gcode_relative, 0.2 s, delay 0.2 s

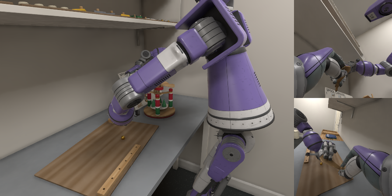R 490 -10 232, -25 34 -91, 50 85 18, 1, tips 15 35 124, 16 57 125, 7 44 66, -10 41 57. L 438 24 249, 8 -99 11, -29 -13 -95, 0, tips 15 -39 125, 23 -54 125, 7 -51 126, -10 -43 56. Base. Camera -139 780 501, 53 -78 -33, -84 -55 -4

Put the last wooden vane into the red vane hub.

T1 G91 G1 X0.0 Y0.0 Z0.0 A0.0 B0.0 C0.0 S0.0
T2 G91 G1 X0.0 Y0.0 Z0.0 A0.0 B0.0 C0.0 S7.0
T2 M100 (thumb) 0.0 3.2 0.1
T2 M100 (index) 0.0 -3.9 0.6
T2 M100 (middle) 0.1 -4.9 0.2
T2 M100 (ring) 0.0 0.5 1.0
